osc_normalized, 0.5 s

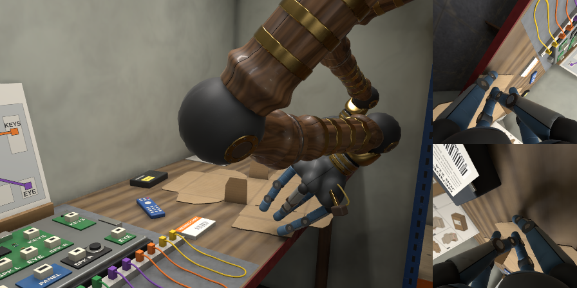R 697 -470 57, 57 17 -80, -54 82 -20, 0, tips 0 29 159, 32 5 189, -1 38 190, -32 4 190. L 479 58 56, 63 27 -73, -19 96 19, 0, tips 0 -25 162, 32 -5 190, -1 -34 190, -32 -4 189. Base. Camera 30 727 401, 68 -70 -22, -72 -70 1

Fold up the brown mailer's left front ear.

[-0.046, 0.053, -0.085, 0.100, -0.161, 0.044, 1.00, 0.000, 0.000, 0.000, 0.000, 0.000, 0.000, 0.000, 0.000, 0.000, 0.000, 0.000, 0.000, 0.025, -0.071, -0.089, 0.000, 0.000, 0.000, 1.00, 0.000, 0.000, 0.000, 0.000, 0.000, 0.000, 0.000, 0.000, 0.000, 0.000, 0.000, 0.000, 0.000, 0.000, 0.000]
